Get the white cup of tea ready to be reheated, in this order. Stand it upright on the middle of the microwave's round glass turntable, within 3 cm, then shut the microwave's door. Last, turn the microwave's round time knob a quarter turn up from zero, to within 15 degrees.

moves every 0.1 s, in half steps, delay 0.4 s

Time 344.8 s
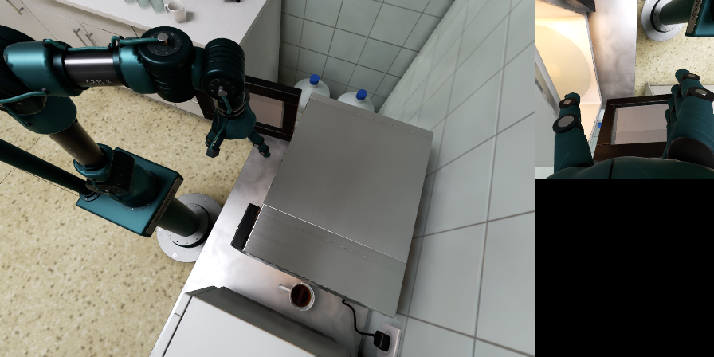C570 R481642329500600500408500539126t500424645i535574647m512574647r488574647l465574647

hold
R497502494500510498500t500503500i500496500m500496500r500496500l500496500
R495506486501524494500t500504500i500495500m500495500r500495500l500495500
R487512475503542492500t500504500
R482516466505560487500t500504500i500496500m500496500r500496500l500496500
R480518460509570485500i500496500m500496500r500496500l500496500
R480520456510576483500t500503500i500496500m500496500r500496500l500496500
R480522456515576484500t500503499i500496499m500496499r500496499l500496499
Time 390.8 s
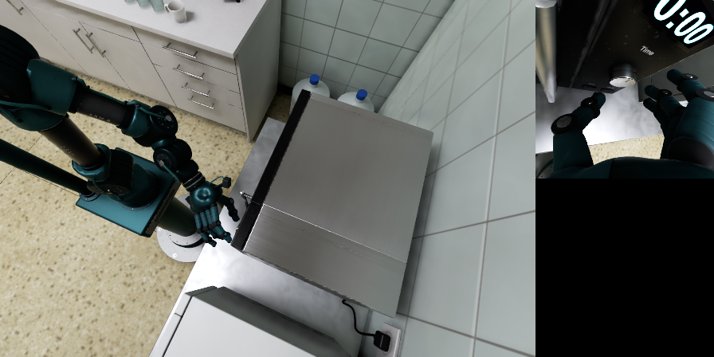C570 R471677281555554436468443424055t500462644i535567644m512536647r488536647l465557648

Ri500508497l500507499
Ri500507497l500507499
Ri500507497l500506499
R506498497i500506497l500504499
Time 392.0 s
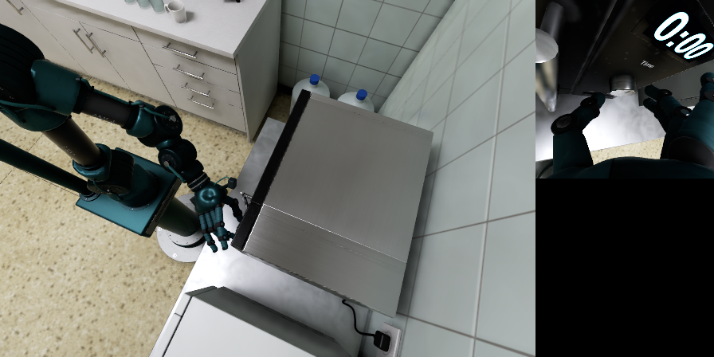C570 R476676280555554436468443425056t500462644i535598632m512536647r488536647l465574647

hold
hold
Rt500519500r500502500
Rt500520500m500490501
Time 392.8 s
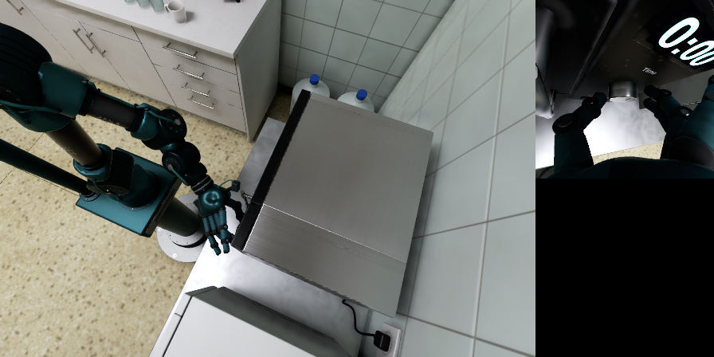C570 R477677278555554436468443425048t500470645i535603628m512535647r488537647l465574647

Rt500527491
Rt500529488
Rt500530486
Rt500530486
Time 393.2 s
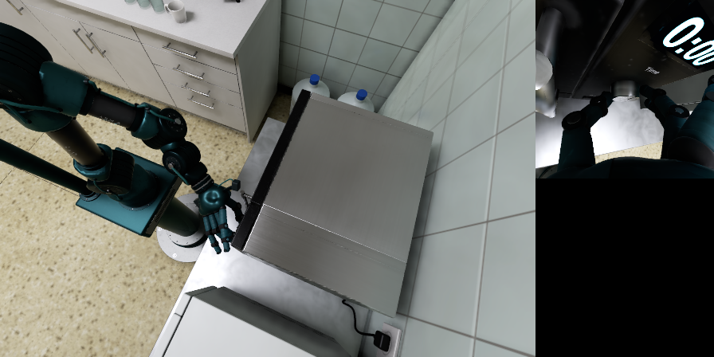C570 R477678279555554436468443424040t500475646i535603628m512529648r488537647l465574647

Rt500530485
Rt500530485
hold
R499494488506500499500t500530484
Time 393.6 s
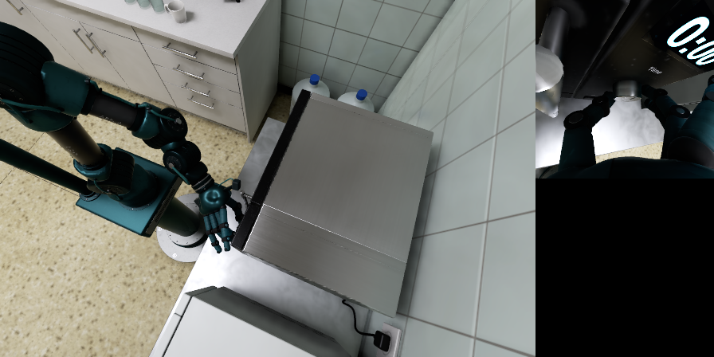C570 R477678280555554436468443424038t500478646i535603628m512531648r488537647l465574647

R497494488516500494500
R497492486529500487500t500530484
R497492486540500482500t500530483
R497490486548498479500t500530483
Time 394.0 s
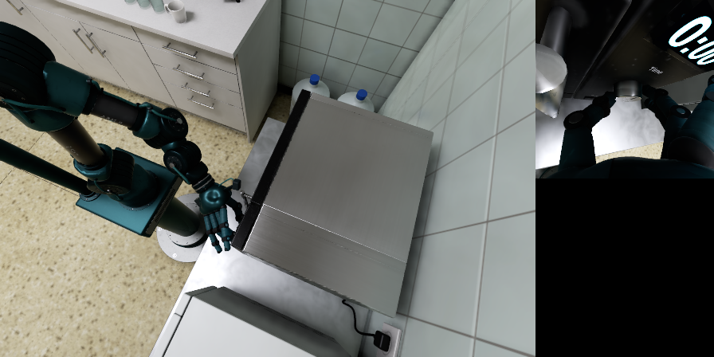C570 R477678280555554437467444424037t500479645i535603628m512531647r488537647l465574647

R497490488550498479500
R497488488550498479500
R497488488550500479500
R497488486550500477500t500529485
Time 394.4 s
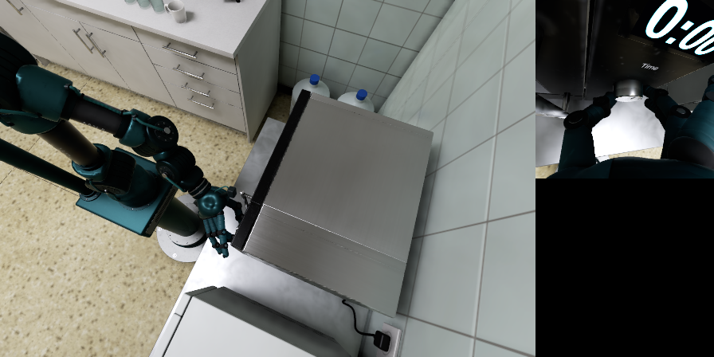C570 R477679280561562451462468413036t500480645i535603628m512531647r488537647l465574647

R496490484550498477500t500528485
R496492484552498477500t500527486
R496494484554498477500t500527487
R496496482556498474500t500526488
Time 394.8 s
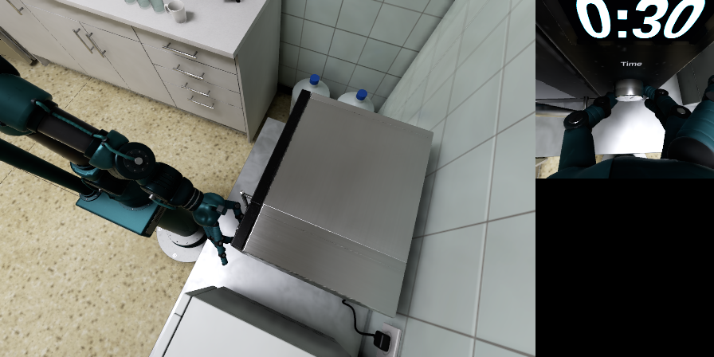C570 R478679280570566473460505408036t500481644i535603628m512531647r488537647l465574647

R496498482558500474500
R496500482560500472500t500526489
R496502484560500472500t500525489
R496502482554500475500
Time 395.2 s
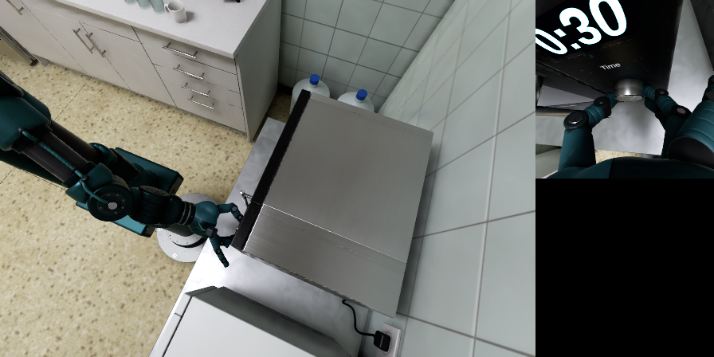C570 R478678280580560497464543417036t500481644i535603628m512531647r488538647l465574647

R496502484542500480500t500526489
R496502484527500487500
hold
R496504484504500498500t500526488
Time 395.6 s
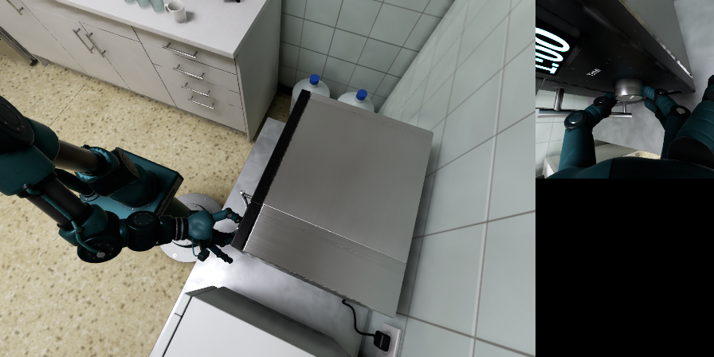C570 R478678280589542517474577441036t500480645i535603628m512531648r488538647l465574647

Rt500526487
Rt500526486
Rt500527485
hold
